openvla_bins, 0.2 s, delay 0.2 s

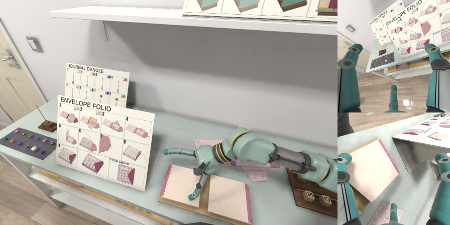R 56 202 578, -65 48 59, -15 -84 52, 142, tips 0 -97 137, 84 48 138, -84 48 137. L -481 132 335, 8 -23 97, 99 11 -6, 142, tips 0 82 147, 71 -41 147, -71 -41 147. Base. Camera 607, 0 -79 -62

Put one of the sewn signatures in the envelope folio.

120 131 125 128 129 128 254 128 128 128 128 128 128 128 128 128 128 128 128 128 128 128 255 128 128 128 128 128 128 128 128 128 128 128 128
